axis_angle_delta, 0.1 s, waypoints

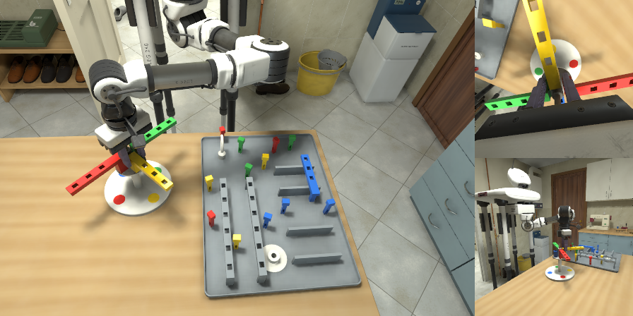R 665 -136 169, 0 0 -100, 70 -71 0, 33. Base. Camera 1158 36 761, -62 11 -78, 10 99 5

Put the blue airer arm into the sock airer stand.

position: 0.0 -0.1 0.0; rotation: -0.22 -0.27 0.94 0.2
base: 0.0 0.0 0.0
